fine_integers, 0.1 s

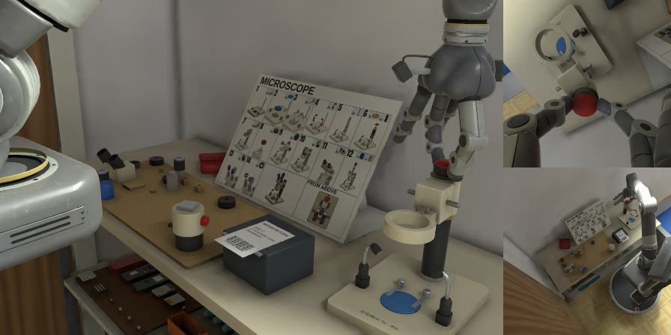R 591 -357 224, 0 0 -100, 65 76 0, 31, tips 0 -31 176, 30 115 165, 0 23 178, -30 119 162. Base. Camera -163 -633 473, 70 63 -34, 67 -74 1
59071,-35657,22440,-10911,-29451,8,3073,0,-3150,17557,3034,11497,16532,0,2254,17773,-3034,11856,16226,0,0,0

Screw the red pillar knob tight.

59156,-35735,22528,-17255,-26241,0,1573,0,-71,16323,3034,11019,16862,0,-2141,15340,-3034,11043,16833,-2,0,0
